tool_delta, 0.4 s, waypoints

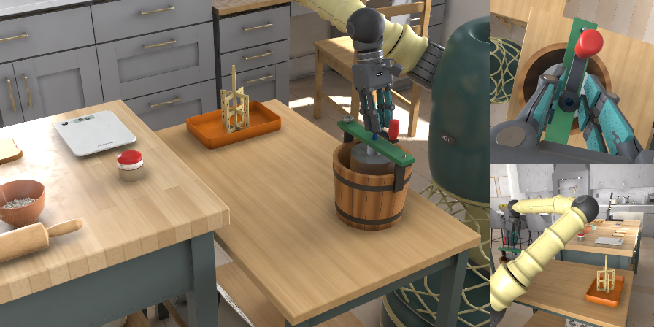R 306 741 1459, 16 95 -29, -88 0 -47, 27. Camera 1010, -1 50 86, 100 2 0

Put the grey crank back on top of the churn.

R492500522500500499491
